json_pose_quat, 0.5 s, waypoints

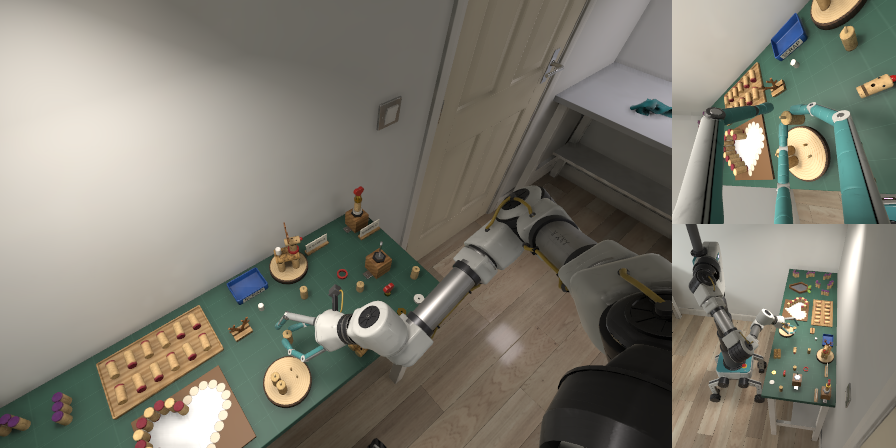R 504 -60 113, 67 31 -67, -61 -28 -74, 27, tips 0 -25 200, 15 9 200, -16 8 201. Base. Camera 163 111 940, 46 -46 -76, -70 -71 0
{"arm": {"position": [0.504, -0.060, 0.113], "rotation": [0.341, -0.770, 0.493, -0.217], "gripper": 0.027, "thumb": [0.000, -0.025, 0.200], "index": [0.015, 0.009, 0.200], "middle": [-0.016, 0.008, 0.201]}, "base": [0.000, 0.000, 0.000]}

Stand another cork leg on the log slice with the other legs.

{"arm": {"position": [0.461, -0.024, 0.091], "rotation": [0.357, -0.806, 0.432, -0.191], "gripper": 0.012, "thumb": [0.000, -0.026, 0.200], "index": [0.008, 0.008, 0.198], "middle": [-0.009, 0.007, 0.199]}}
